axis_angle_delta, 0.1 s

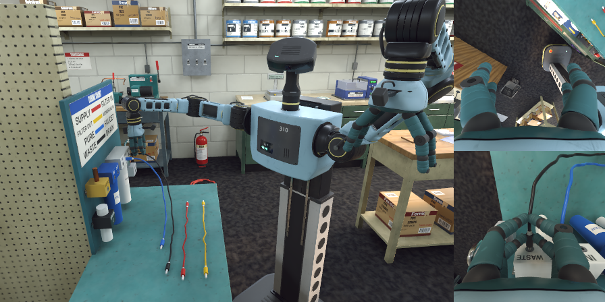R 405 -555 250, -4 2 -100, 57 82 0, 0, tips 19 -7 132, 19 6 131, -19 12 130, -19 -11 130. L 348 450 529, 0 0 -100, 0 -100 0, 112, tips 19 66 131, 19 -66 131, -19 -66 131, -19 66 131. Base. Camera 896 636 724, -61 -71 -36, -76 65 0

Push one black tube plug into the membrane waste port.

right position: 1.1 -0.6 0.1; rotation: -0.49 -0.81 -0.33 0.2; gripper: 0.0; thumb: 0.0 3.2 -2.3; index: 0.0 -4.1 -3.6; middle: 0.0 -4.0 -3.2; ring: 0.0 4.0 -3.1
left position: 0.1 0.0 0.0
base: 0.0 0.0 0.0
